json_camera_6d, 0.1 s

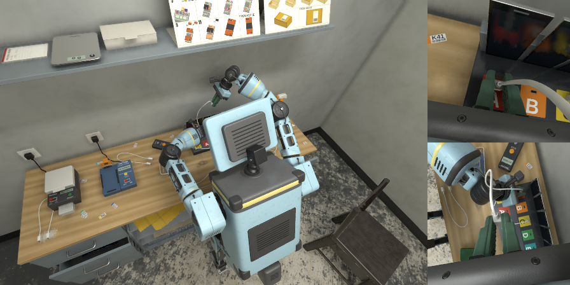R -1 -225 1233, -48 65 59, -39 -76 52, 10. L -151 -69 1521, -32 -3 95, 91 -28 30, 13. Base. Camera 2036, 6 -62 -78
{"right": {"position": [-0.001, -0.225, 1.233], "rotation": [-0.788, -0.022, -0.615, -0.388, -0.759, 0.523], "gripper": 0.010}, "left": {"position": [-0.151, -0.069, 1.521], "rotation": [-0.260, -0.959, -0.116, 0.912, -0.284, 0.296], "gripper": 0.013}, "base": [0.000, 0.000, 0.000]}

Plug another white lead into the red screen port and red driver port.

{"right": {"position": [-0.001, -0.225, 1.232], "rotation": [-0.788, -0.022, -0.615, -0.388, -0.759, 0.524], "gripper": 0.000}, "left": {"position": [-0.152, -0.070, 1.522], "rotation": [-0.263, -0.959, -0.106, 0.912, -0.283, 0.297], "gripper": 0.000}, "base": [0.000, 0.000, 0.000]}
